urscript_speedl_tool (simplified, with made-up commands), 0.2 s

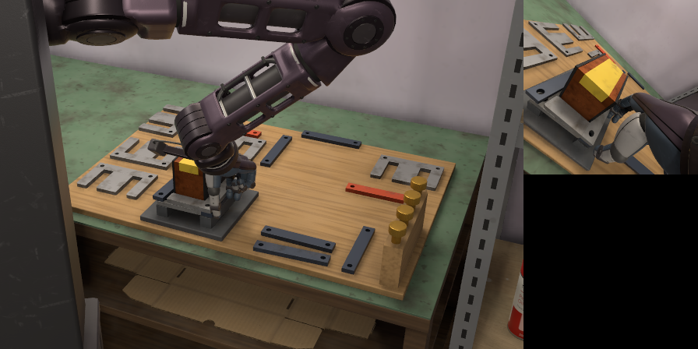R -51 643 995, 0 100 0, 39 0 92, 46, tips 12 10 104, 19 69 105, 5 68 105, -8 34 55, -18 33 50. Base. Camera 700, 1 51 86, 100 -1 0

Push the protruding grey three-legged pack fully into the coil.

speedl(in_tool([-0.013, 0.002, -0.004, 0.00, 0.00, 0.00]), a=5)
rq_move(107)
set_thumb([0.000, 0.000, 0.000])
set_index([0.000, 0.005, 0.000])
set_middle([0.000, 0.000, 0.000])
set_ring([0.000, 0.000, 0.000])
set_little([0.000, 0.000, 0.000])
set_base([0.000, 0.000, 0.00])
